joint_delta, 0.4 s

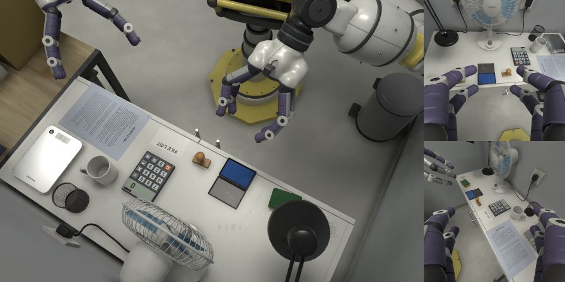R joints 104 53 -47 101 -79 86 -84, 727 -297 338, 53 58 -62, 75 -66 3, 202, tips 29 -117 235, 29 116 235, -29 116 235, -29 -116 235. L joints 115 40 -69 109 -98 88 -34, 757 165 251, 65 -26 -71, -29 -95 8, 103, tips 29 70 235, 29 -58 235, -29 -58 235, -29 58 235. Torso joints 300. Camera 1163 274 1116, -34 -19 -92, -34 94 -7

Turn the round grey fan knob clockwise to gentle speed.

R499501500501500498500500 L495394428413385527610486t500493499i500503500m500503500r500497500
